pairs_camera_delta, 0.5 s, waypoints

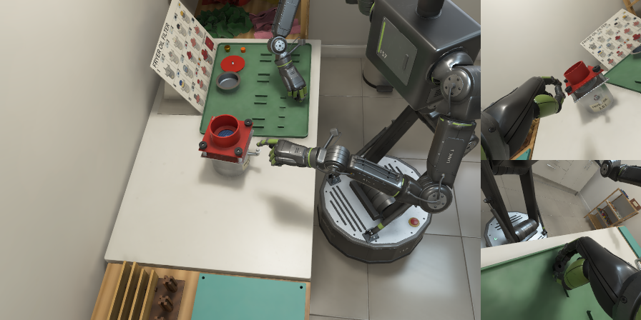R 226 -258 1760, 10 56 82, 54 66 -52, 19, tips 16 30 123, 23 65 125, 6 64 124, -10 40 62, -21 40 56. L 106 -6 1396, -45 33 83, 82 52 23, 0, tips 33 -78 95, 29 -110 121, 5 -40 64, -10 -38 58, -22 -37 55. Base. Camera 2087, -9 -57 -82

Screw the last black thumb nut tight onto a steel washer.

R: position x=+0 y=+0 z=+0 grip=-15 thumb thumb_x=+1 thumb_y=+20 thumb_z=-7 index index_x=-1 index_y=-11 index_z=-3 middle middle_x=+0 middle_y=-9 middle_z=-4 ring ring_x=+0 ring_y=+1 ring_z=-5 little little_x=+0 little_y=+1 little_z=-4 | L: position x=+0 y=+0 z=+0 rotation rx=+0.1 ry=+0.0 rz=+0.0 thumb thumb_x=+0 thumb_y=+0 thumb_z=+0 index index_x=+0 index_y=+0 index_z=+0 middle middle_x=+0 middle_y=+0 middle_z=+0 ring ring_x=+0 ring_y=+0 ring_z=+0 little little_x=+0 little_y=+0 little_z=+0 | base forward=+0 left=+0 turn_left=+0.0
